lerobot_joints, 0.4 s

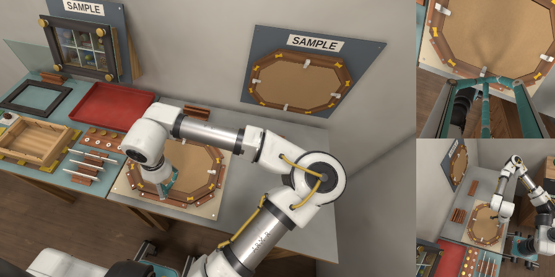R joints 129 36 -91 123 -65 90 4, 375 -47 920, 0 0 -100, -12 -99 0, 0, tips 0 -5 199, 5 3 198, -5 3 198. Torso joints 172. Base. Camera 186 -238 1583, 53 13 -84, 25 -97 1
{"j1.pos": 129.3, "j2.pos": 36.0, "j3.pos": -91.0, "j4.pos": 123.4, "j5.pos": -65.4, "j6.pos": 90.3, "j7.pos": 4.4, "grip.pos": 0, "thumb_x.pos": 0.0, "thumb_y.pos": -5.2, "thumb_z.pos": 198.6, "index_x.pos": 5.2, "index_y.pos": 3.3, "index_z.pos": 198.4, "middle_x.pos": -5.1, "middle_y.pos": 3.4, "middle_z.pos": 198.3, "t1.pos": 171.8, "forward.pos": 0.0, "left.pos": 0.0, "turn_left.pos": 0.0}

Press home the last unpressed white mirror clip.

{"j1.pos": 135.3, "j2.pos": 45.9, "j3.pos": -85.6, "j4.pos": 123.5, "j5.pos": -56.6, "j6.pos": 99.6, "j7.pos": -1.6, "grip.pos": 20, "thumb_x.pos": 0.0, "thumb_y.pos": -24.2, "thumb_z.pos": 199.6, "index_x.pos": 19.5, "index_y.pos": 12.0, "index_z.pos": 199.9, "middle_x.pos": -19.8, "middle_y.pos": 12.1, "middle_z.pos": 199.2, "t1.pos": 173.2, "forward.pos": 0.0, "left.pos": -0.1, "turn_left.pos": 0.0}
